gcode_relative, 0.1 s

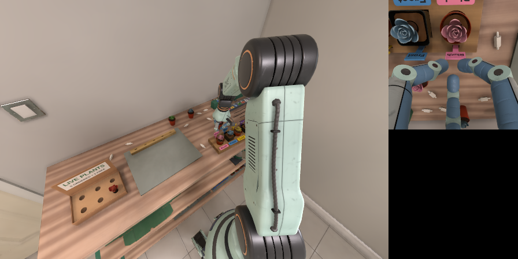R 416 -257 979, 6 -3 -100, 57 82 1, 15, tips 0 -16 146, 14 7 146, -14 8 147. Base. Head -33 46. Camera 39 166 1534, 58 -38 -72, -55 -84 0

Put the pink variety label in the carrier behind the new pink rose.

G91 G1 X-6.0 Y-10.5 Z17.9 A0.2 B0.3 C0.0 S15.7
